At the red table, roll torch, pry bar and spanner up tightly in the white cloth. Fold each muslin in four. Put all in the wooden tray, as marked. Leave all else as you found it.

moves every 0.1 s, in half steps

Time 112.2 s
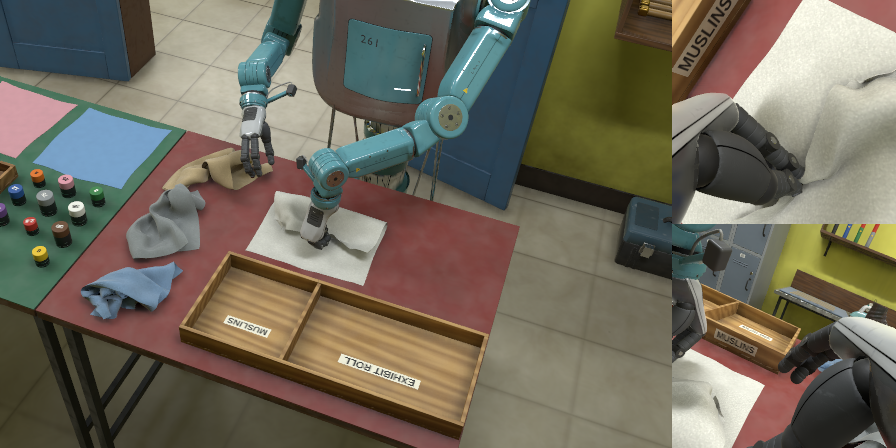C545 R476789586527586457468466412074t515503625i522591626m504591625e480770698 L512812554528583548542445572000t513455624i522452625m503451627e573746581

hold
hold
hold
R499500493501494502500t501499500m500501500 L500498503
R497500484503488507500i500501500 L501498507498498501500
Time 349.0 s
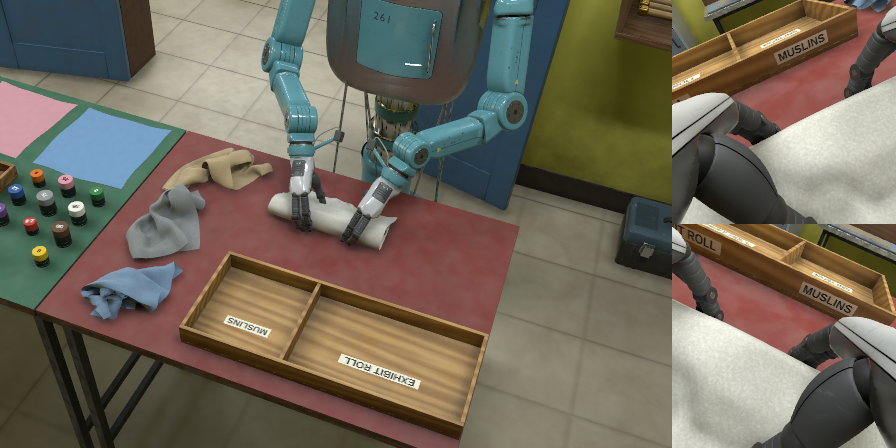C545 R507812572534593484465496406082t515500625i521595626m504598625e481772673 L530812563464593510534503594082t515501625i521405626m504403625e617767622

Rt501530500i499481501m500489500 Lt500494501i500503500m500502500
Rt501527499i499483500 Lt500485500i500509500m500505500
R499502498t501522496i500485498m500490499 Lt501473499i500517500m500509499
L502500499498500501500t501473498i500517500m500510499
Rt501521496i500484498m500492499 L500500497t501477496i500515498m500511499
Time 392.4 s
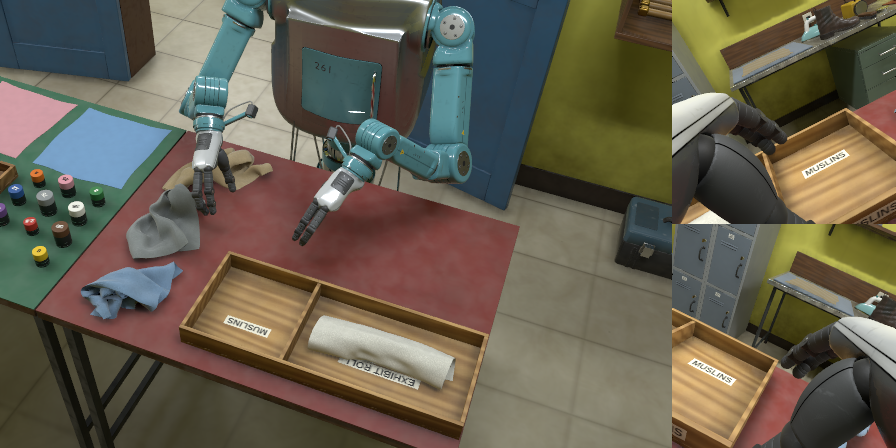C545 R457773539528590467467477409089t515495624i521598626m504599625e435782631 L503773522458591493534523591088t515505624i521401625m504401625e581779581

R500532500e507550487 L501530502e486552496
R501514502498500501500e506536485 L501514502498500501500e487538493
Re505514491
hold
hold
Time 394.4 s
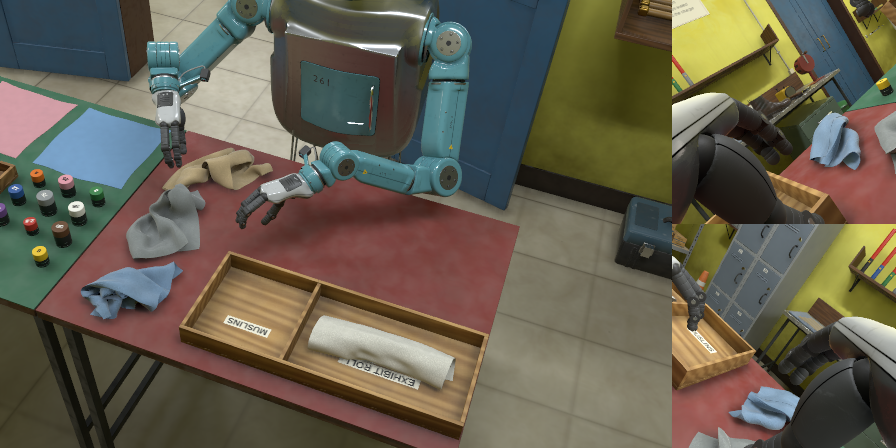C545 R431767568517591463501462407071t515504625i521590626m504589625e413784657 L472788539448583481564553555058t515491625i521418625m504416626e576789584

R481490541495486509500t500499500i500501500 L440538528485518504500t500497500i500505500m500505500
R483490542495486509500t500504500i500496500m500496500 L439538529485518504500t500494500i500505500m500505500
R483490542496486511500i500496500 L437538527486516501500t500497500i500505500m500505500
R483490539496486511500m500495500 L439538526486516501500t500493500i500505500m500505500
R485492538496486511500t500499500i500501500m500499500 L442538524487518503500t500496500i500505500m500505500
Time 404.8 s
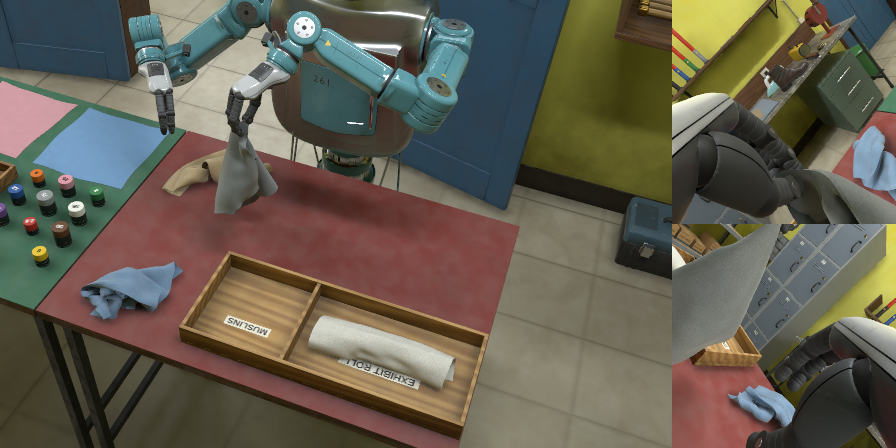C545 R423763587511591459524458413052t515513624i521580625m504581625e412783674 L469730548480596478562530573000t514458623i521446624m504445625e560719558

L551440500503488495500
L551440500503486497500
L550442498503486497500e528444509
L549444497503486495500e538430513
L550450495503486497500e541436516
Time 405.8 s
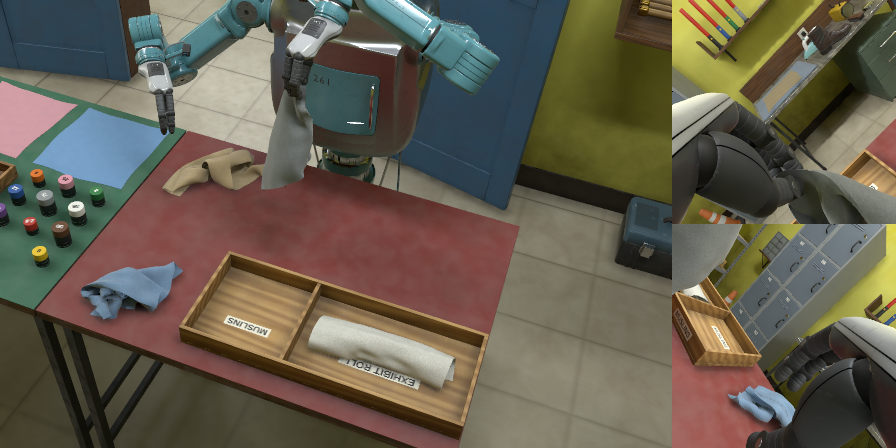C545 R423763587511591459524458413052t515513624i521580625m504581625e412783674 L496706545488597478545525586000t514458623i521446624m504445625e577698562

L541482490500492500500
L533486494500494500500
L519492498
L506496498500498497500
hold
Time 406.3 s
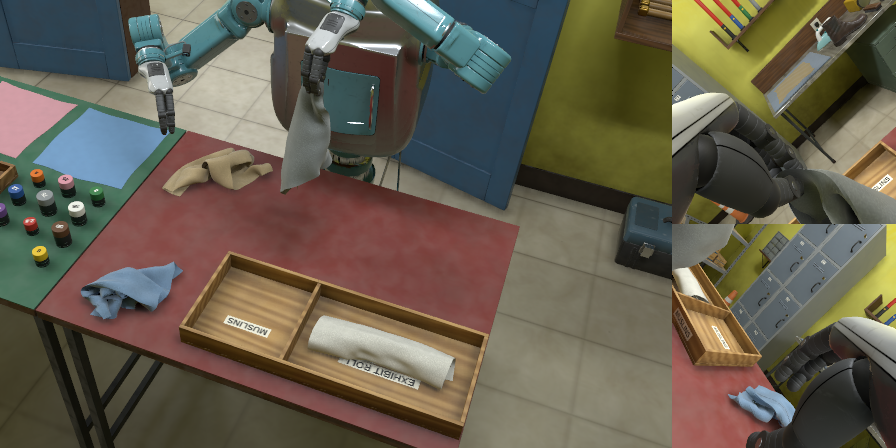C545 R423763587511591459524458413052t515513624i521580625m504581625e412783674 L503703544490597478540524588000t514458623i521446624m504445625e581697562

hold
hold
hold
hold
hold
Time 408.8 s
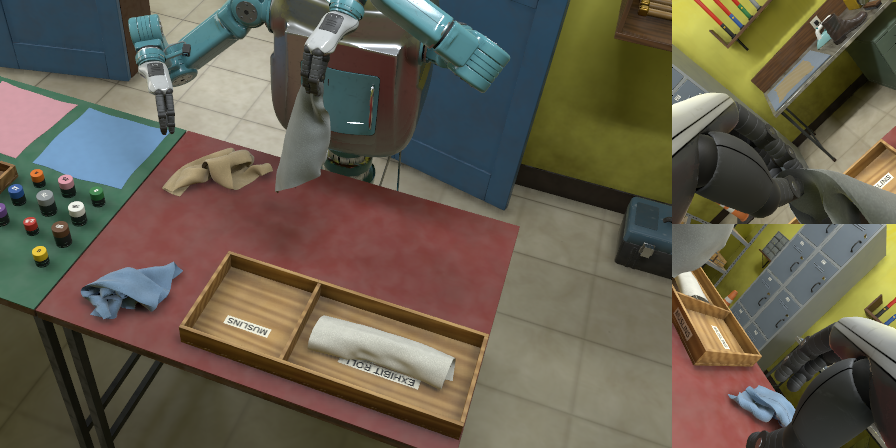C545 R423763587511591459524458413052t515513624i521580625m504581625e412783674 L503703544490597478540524588000t514458623i521446624m504445625e581697562

hold
hold
hold
hold
hold
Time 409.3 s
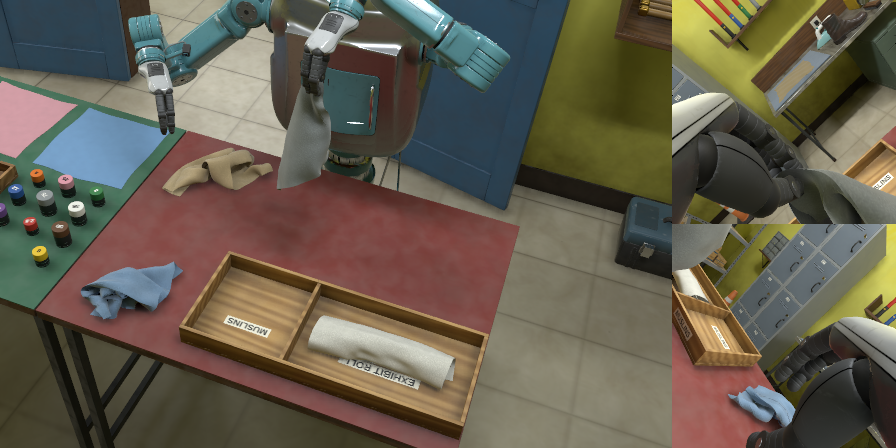C545 R423763587511591459524458413052t515513624i521580625m504581625e412783674 L503703544490597478540524588000t514458623i521446624m504445625e581697562

hold
hold
hold
hold
hold
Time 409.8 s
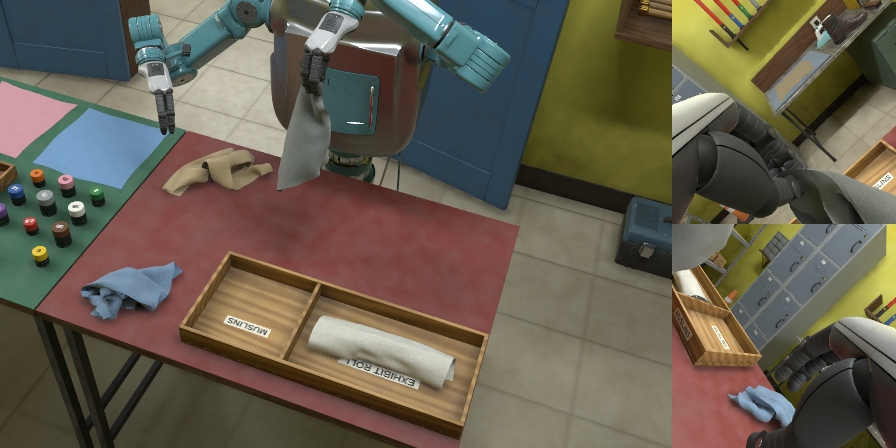C545 R423763587511591459524458413052t515513624i521580625m504581625e412783674 L503703544490597478540524588000t514458623i521446624m504445625e581697562

hold
hold
hold
hold
hold
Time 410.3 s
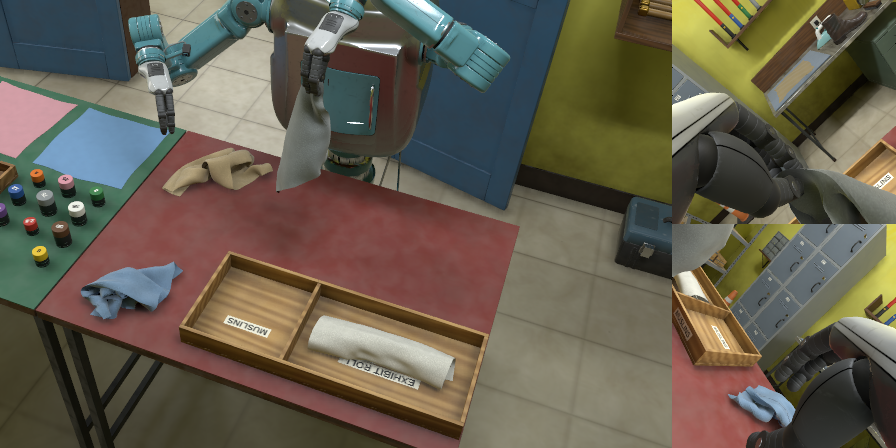C545 R423763587511591459524458413052t515513624i521580625m504581625e412783674 L503703544490597478540524588000t514458623i521446624m504445625e581697562

hold
hold
hold
R502502493502502496500 L501504502501494502500e503494503
R506504488505504491500 L503506500501488502500e505482509
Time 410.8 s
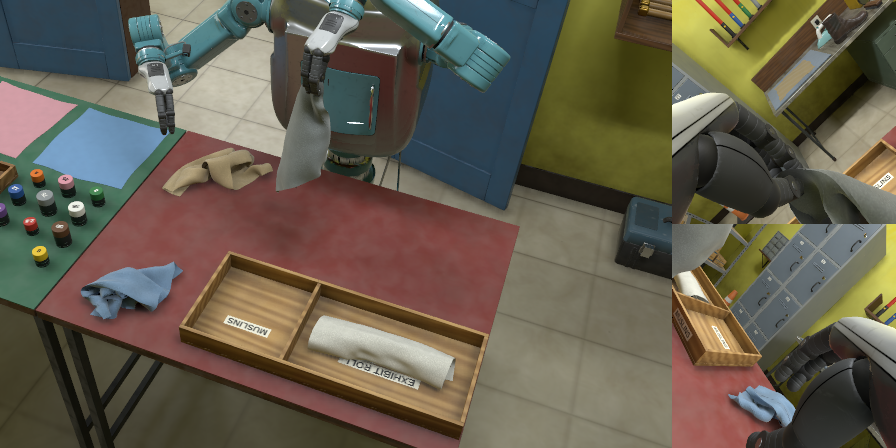C545 R423764586512591460523458412052t515513624i521580625m504581625e412783674 L503704544490597478539524589000t514458623i521446624m504445625e581696562

R509504482506504485500 L504508499503480500500e500476513
R511504478508506481500 L506508501503474500500e495470517
R512506477510506477500 L504510499502472499500e492466519
R512504477511506478500 L506510498502472499500e491466520
R512504477509506480500 L507510499503472500500e489470519
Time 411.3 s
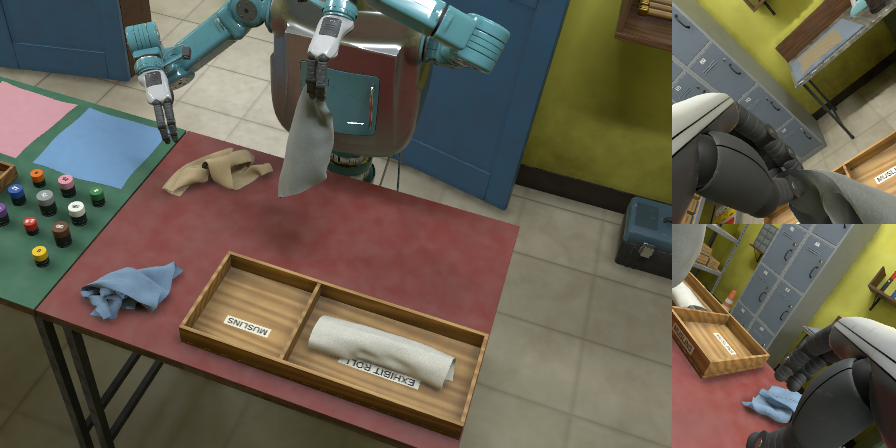C545 R426765581526591466512462408052t515513624i521580625m504581625e410782669 L505706544495597478518522596000t514458623i521446624m504445625e580689567

R513506474509508480500 L507512499504470499500e486470521
R513506474508508478500 L506510498504470499500e485470523
R512506477508506478500 L506510498503472500500e485472523
R514506476509506480500 L507510499503472500500e485472523
R516506475509508480500 L507512499503472500500e482474522
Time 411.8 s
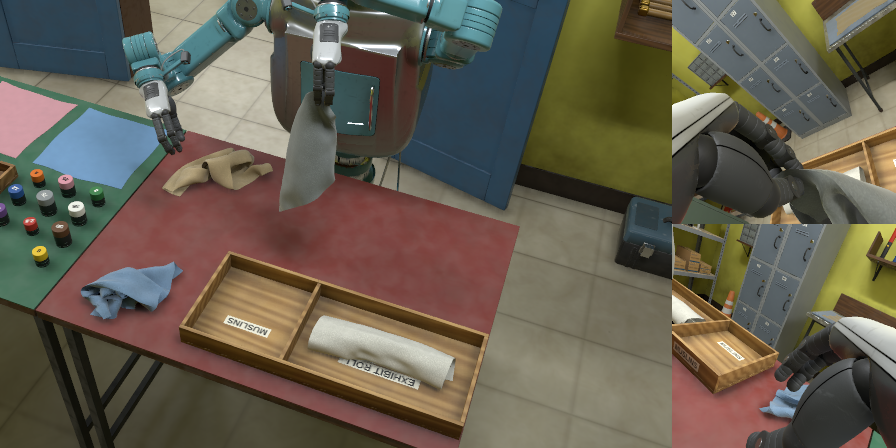C545 R430766575541587472500470405052t515513624i521580625m504581625e411782663 L507709543501598481492519598000t514458623i521446624m504445625e576681572

R517508473508508478500 L506510498503472500500e479476522
R520510474507506477500 L506512498503472500500e478478523
R526512471503506475500 L507512499503470500500e479480522
R531512472499506473500 L507512499504472502500e479488515
R536514471497506471500 L507510499504472502500e480490514
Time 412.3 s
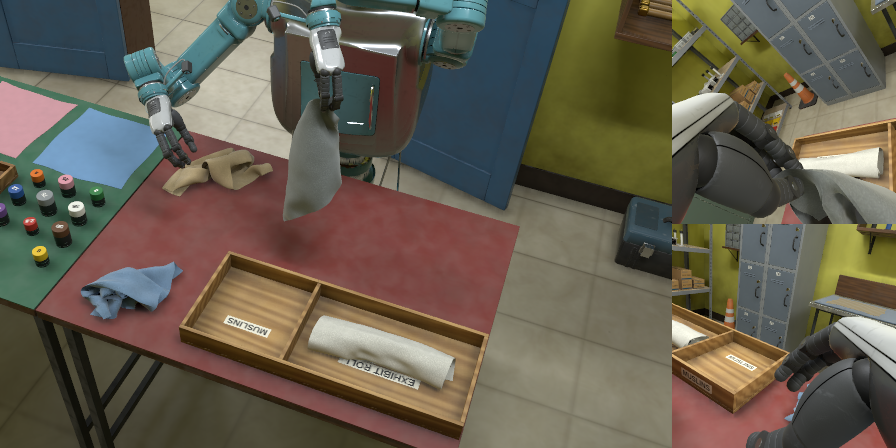C545 R437768568558577473488475404052t515513624i521580625m504581625e416786657 L509712543504599485467516593000t514458623i521446624m504445625e571676578

R537516470497508474500 L509512498504472502500e479490515
R536516468497508474500 L509512498504472502500e479494512
R539514469499506473500 L507512499504472502500
R539516469497506471500 L509512498504472502500
R537516470496508473500 L509512498504472502500e479498506
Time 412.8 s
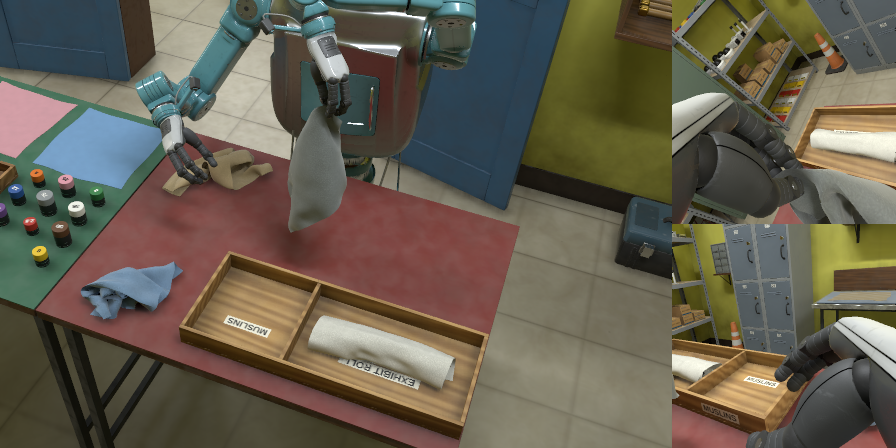C545 R448772559574559468476478405052t515513624i521580625m504581625e426794654 L511715543506599490443512582000t514458623i521446624m504445625e566675580

R536516471497508474500 L509512498504470502500e479494512
R534514472497506474500 L506510501504472502500e479498509
R530514476498506478500 L506510498501478502500
R525512480500504484500 L506508498501484502500
R515504490
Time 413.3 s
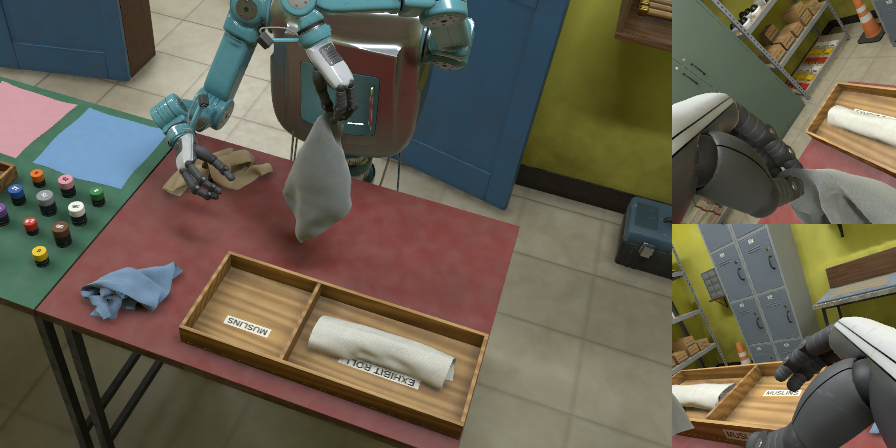C545 R457775552583543463467483407052t515513624i521580625m504581625e438799652 L513718543506600494427509567000t514458623i521446624m504445625e562675581

R505500496
R500500500499500498500
R500500500
hold
hold
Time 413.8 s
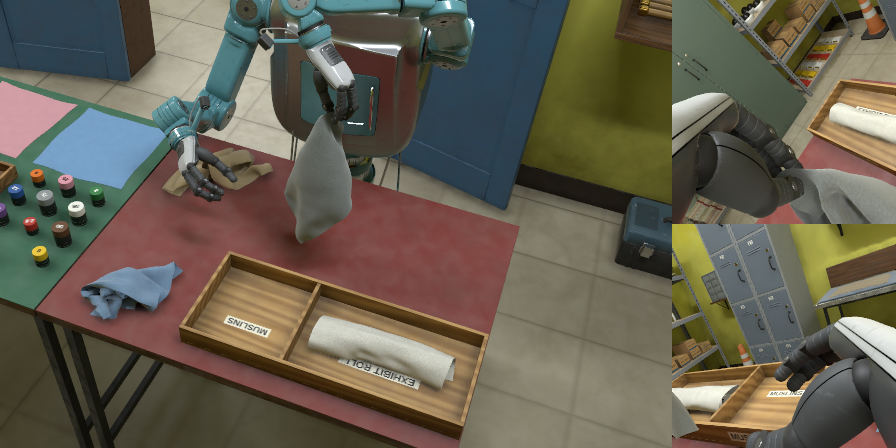C545 R457775552583541463467483407052t515513624i521580625m504581625e439799652 L513718543506600494426508567000t514458623i521446624m504445625e561676581

hold
hold
hold
hold
hold
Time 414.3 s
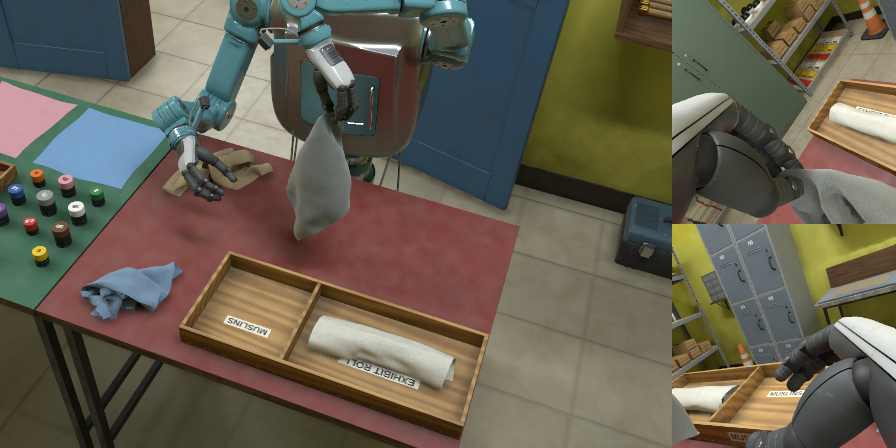C545 R457775552583541463467483407052t515513624i521580625m504581625e439799652 L513718543506600494426508567000t514458623i521446624m504445625e562676581

hold
hold
hold
hold
hold
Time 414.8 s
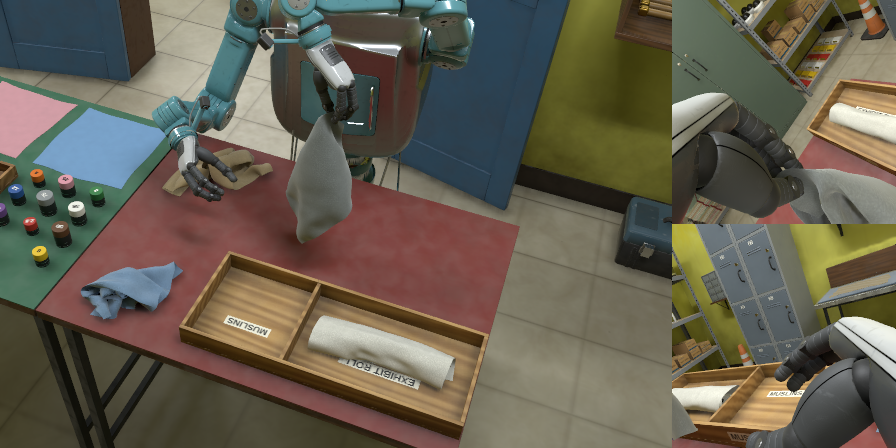C545 R457775552583541463467483407052t515513624i521580625m504581625e439799652 L513718543506600494426508567000t514458623i521446624m504445625e562676581

hold
hold
hold
hold
hold
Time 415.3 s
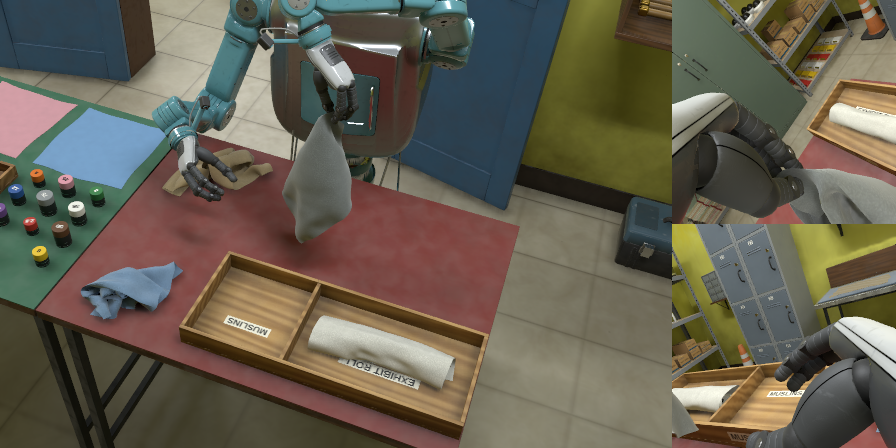C545 R457775552583541463467483407052t515513624i521580625m504581625e439799652 L513718543506600494426508567000t514458623i521446624m504445625e562676581

hold
hold
hold
hold
hold
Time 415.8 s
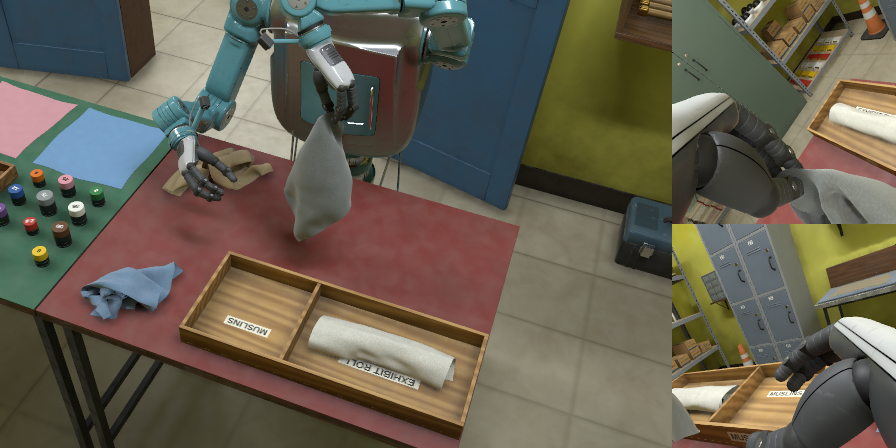C545 R457775552583541463467483407052t515513624i521580625m504581625e439799652 L513718543506600494426508567000t514458623i521446624m504445625e562676581

hold
hold
hold
hold
hold
R493494503501502504500e499498498 L493506513
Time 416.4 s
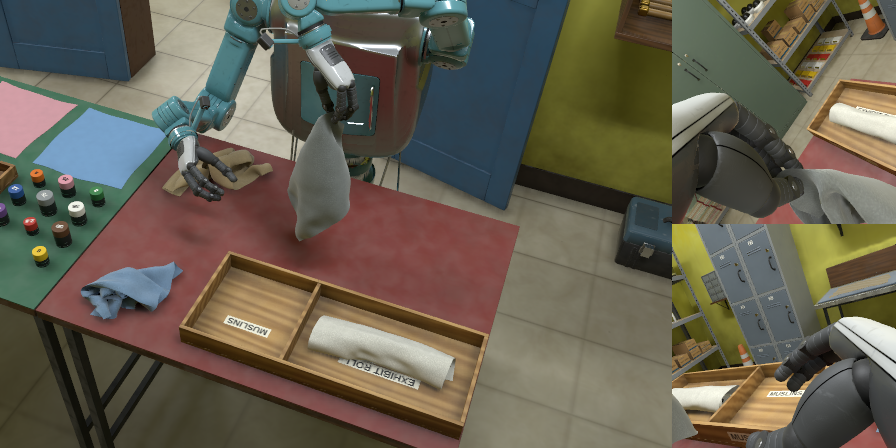C545 R457775552583542463467483407052t515513624i521580625m504581625e439799652 L513718543506600494426508567000t514458623i521446624m504445625e562676581

R485490510503502507500e490494498 L486514527
R480484514504502512500 L479520538501500502500
R476482514505502516500 L477524544503502500500
R474480516507504518500 L475526549503502500500
R473480517507504518500 L473528550503502500500
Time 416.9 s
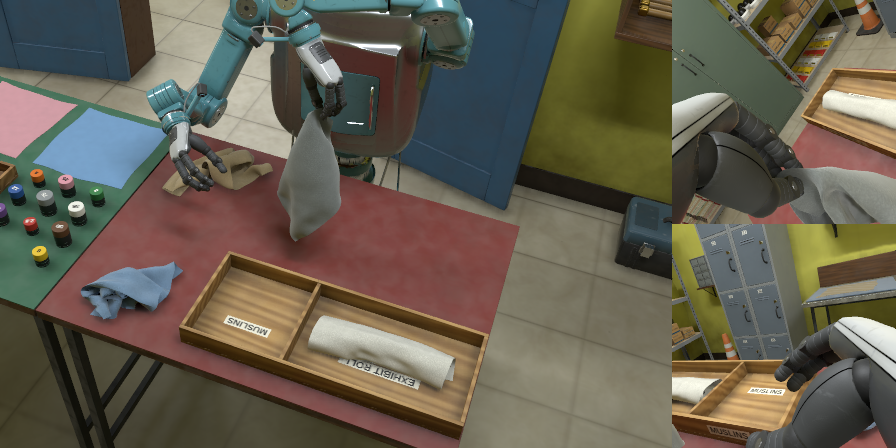C545 R451771556576554462466483407052t515513624i521580625m504581625e433797651 L507724554505600495427507568000t514458623i521446624m504445625e558676582

R474480519505502516500 L475528549503502503500
R475482517505502516500 L478530546503502503500e484514493
R483482514505502516500 L482534538e485522484
R486488511506502513500 L487540528504500502500e486526480
R493492511505502509500 L492544519505500503500e495522481
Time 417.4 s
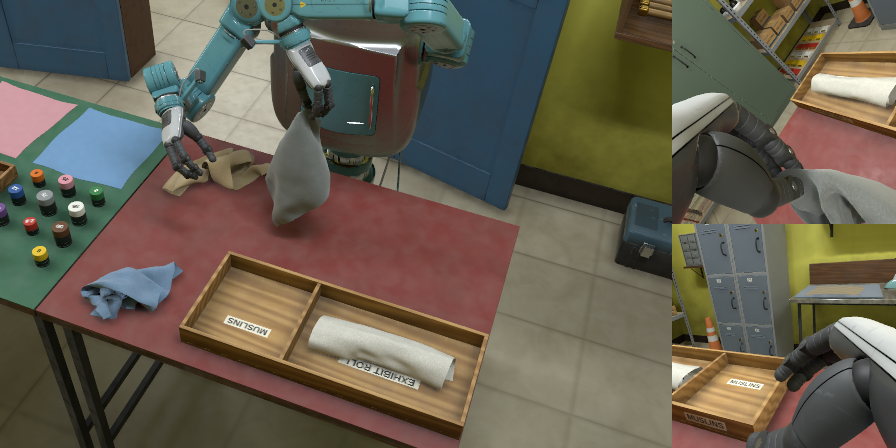C545 R445767560567565464467483407052t515513624i521580625m504581625e425792651 L502734564503600497427504568000t514458623i521446624m504445625e554679580

R496492511503502507500 L497546513504500505500
R499494508502502509500 L502546506504500505500
R501496507502502509500 L509546498504500505500e510510487
R501498504 L517542486505500503500e520506486
R500498503 L524538476503498503500
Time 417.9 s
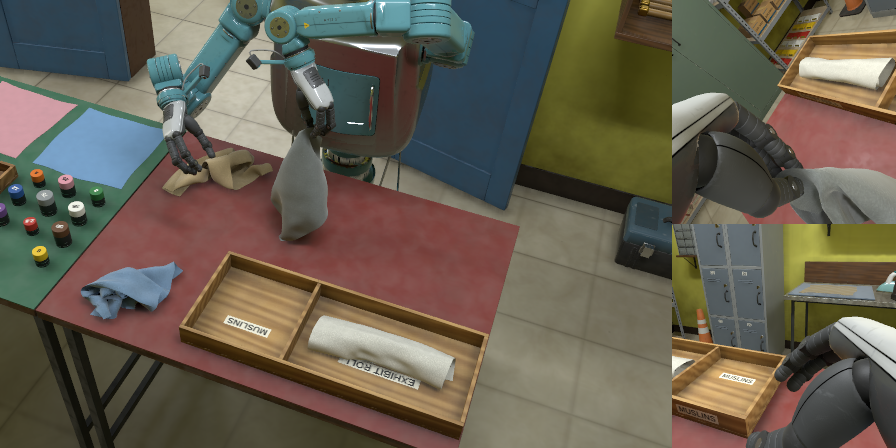C545 R445766561562570464466482408052t515513624i521580625m504581625e422791651 L504746563500600501427499569000t514458623i521446624m504445625e555683576

L529536469503498503500
L531536465503498503500
R500500500 L532534464503498503500
L532534464503498503500
L534536462503498503500
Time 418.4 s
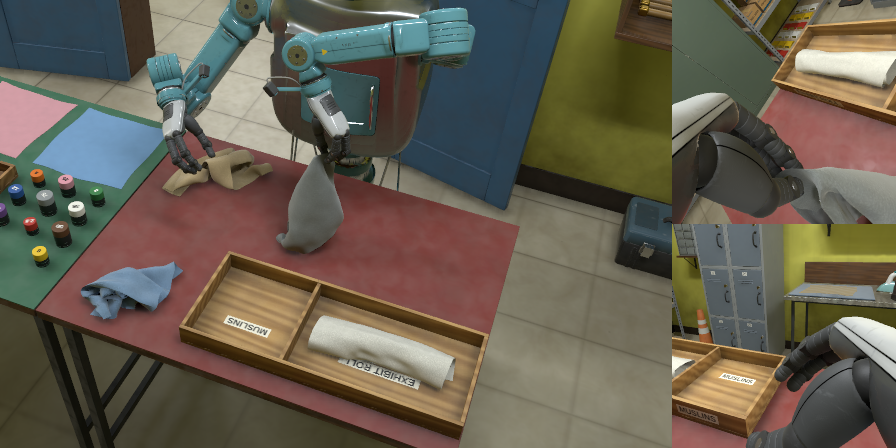C545 R445766562562569464466482408052t515513624i521580625m504581625e422791651 L512755554497600503426495567000t514458623i521446624m504445625e564688570

L534536462503498503500
R503500500 L532536464
R504500499500498500500 L531536465501498502500
R507500499501494502500 L531536465503498503500
R509500498501490502500 L532538466503498503500
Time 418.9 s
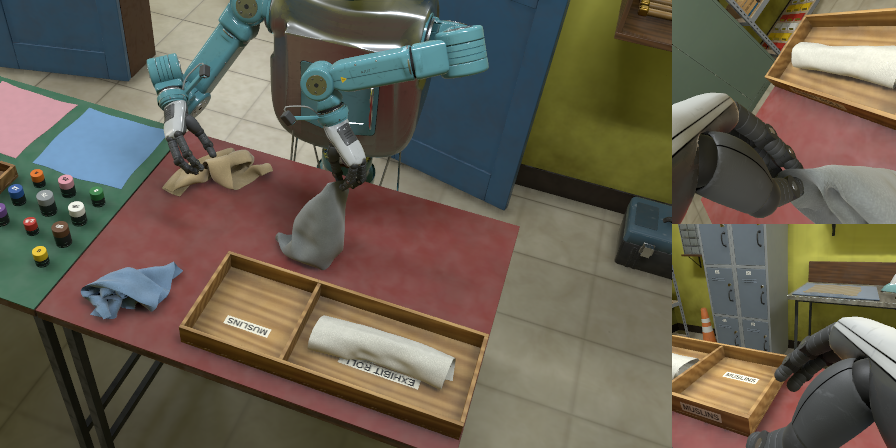C545 R446766562563570466469483407052t515513624i521580625m504581625e422790651 L521765545494600505425492566000t514458623i521446624m504445625e573693564

R512500498501486502500 L532540466
R512500498501486502500 L532540466501498502500e522518490
R512500498501488502500 L532540466503498503500
R513498500500488503500 L532538466503498503500
R514498499500488503500 L530538468503498503500
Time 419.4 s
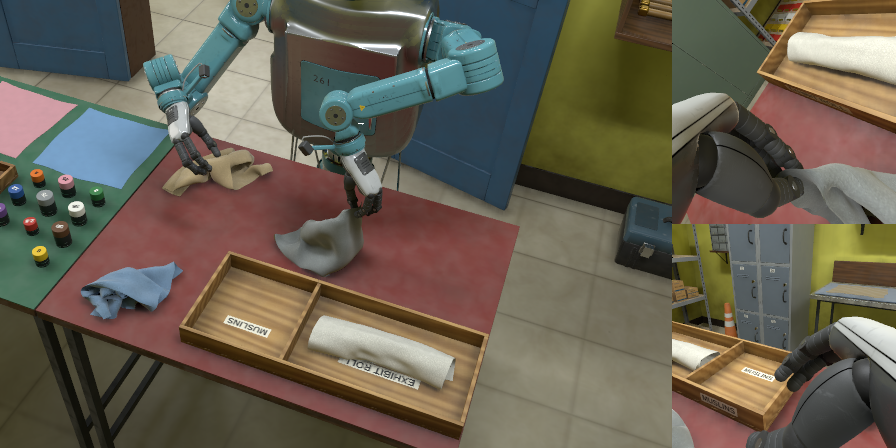C545 R449766562565571474481482403052t515513624i521580625m504581625e421789648 L529775536492599508424489564000t514458623i521446624m504445625e580699561

R513500497501488502500 L529540466
R512500498501488502500 L530538468501498502500
R512500498501488502500 L527536470503498503500
R510500500501490502500 L524530473
R507500499500492500500 L519524479
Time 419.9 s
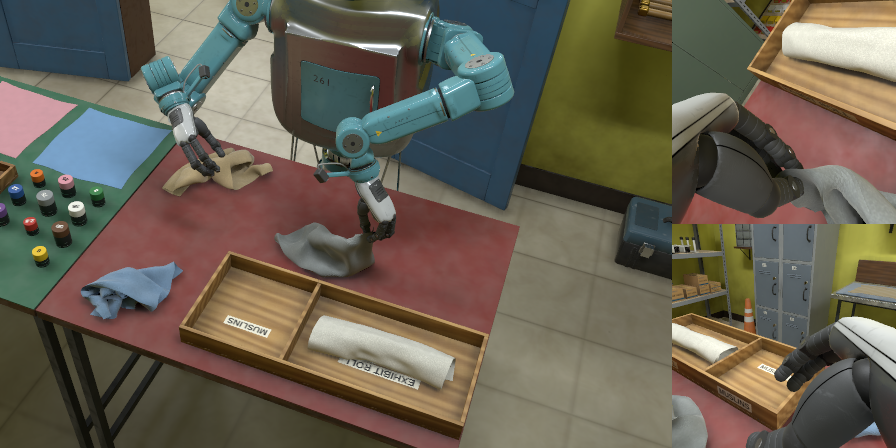C545 R453766561566573482491483402052t515513624i521580625m504581625e420787645 L536785528490599509424486563000t514458623i521446624m504445625e586706559

R504500499 L511514488
hold
hold
hold
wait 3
L501508494498502501500
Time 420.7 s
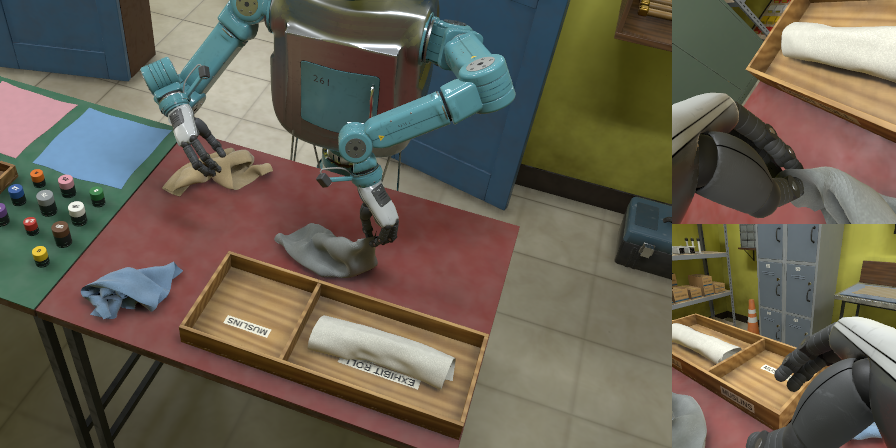C545 R453766561567572482492483402052t515513624i521580625m504581625e420787645 L537786527490599509424486563000t514458623i521446624m504445625e587707559

L502516490497504500500
L504524486499508498500
L503528482499510498500e495510497
L505532481497512497500
L505534481496512498500
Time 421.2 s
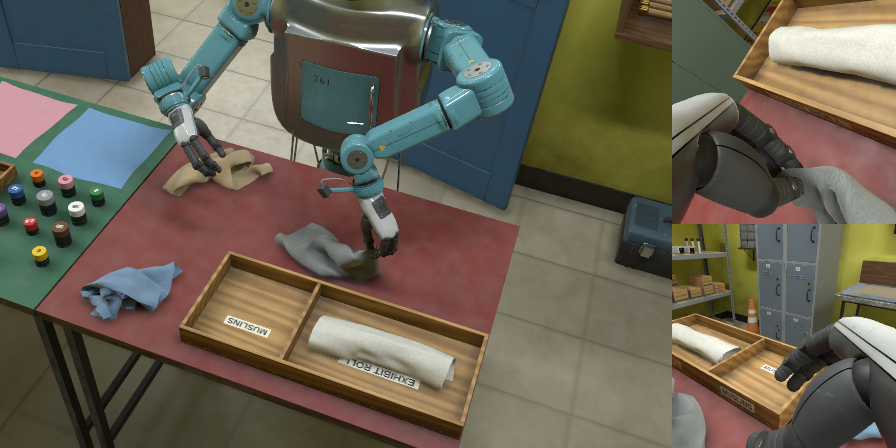C545 R453766561567572482492483402052t515513624i521580625m504581625e420787645 L538792523492599508428489569000t514458623i521446624m504445625e586710558

L505534481496512498500e502528493
L505534481496510498500e507536492
L505534481496512498500e505534493
L506534479496512498500
L506532482497512497500
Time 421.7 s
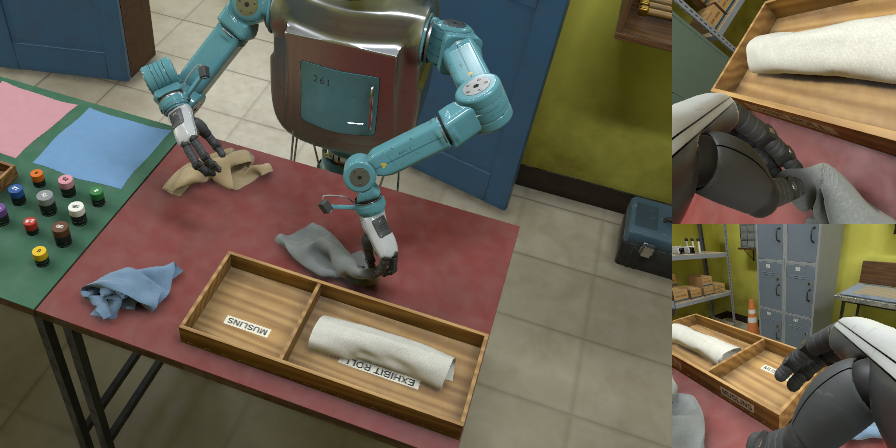C545 R453766561567572482492483402052t515513624i521580625m504581625e420787645 L539801518495600505436492576000t514458623i521446624m504445625e587717556

L505532483497512497500e506524498
L504528486497510500500e507530497
L504522489497508500500e509526498
L502512493
hold
